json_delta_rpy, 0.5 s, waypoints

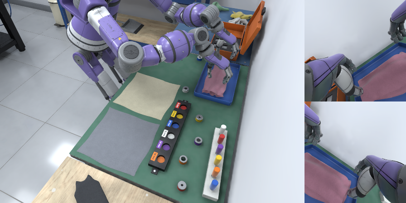R 632 -97 103, 8 0 -100, 100 0 8, 51, tips 15 14 125, 21 80 126, 4 80 125, -13 81 122. L 633 93 102, 9 0 -100, -100 0 -9, 51, tips 15 -14 125, 21 -80 125, 4 -80 125, -13 -81 122. Base. Camera 649 -899 731, -27 63 -73, 92 39 0

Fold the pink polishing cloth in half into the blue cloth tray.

{"right": {"position": {"x": -0.8, "y": 1.8, "z": -14.0}, "rotation": {"roll": -0.2, "pitch": 1.0, "yaw": 0.0}, "grip": 0.57, "thumb": {"thumb_x": 0.0, "thumb_y": -2.1, "thumb_z": 0.0}, "index": {"index_x": 0.0, "index_y": 0.3, "index_z": 0.0}, "middle": {"middle_x": 0.0, "middle_y": 2.1, "middle_z": 0.0}, "ring": {"ring_x": 0.0, "ring_y": 0.3, "ring_z": 0.0}}, "left": {"position": {"x": 0.0, "y": 0.0, "z": -14.0}, "rotation": {"roll": 0.0, "pitch": 0.2, "yaw": -0.1}, "grip": 0.54, "thumb": {"thumb_x": 0.1, "thumb_y": 0.4, "thumb_z": 0.0}, "index": {"index_x": 0.0, "index_y": -0.5, "index_z": 0.0}, "middle": {"middle_x": 0.0, "middle_y": -0.1, "middle_z": 0.0}, "ring": {"ring_x": 0.0, "ring_y": -0.3, "ring_z": 0.0}}, "base": {"forward": 0.2, "left": -0.1, "turn_left": 0.0}}
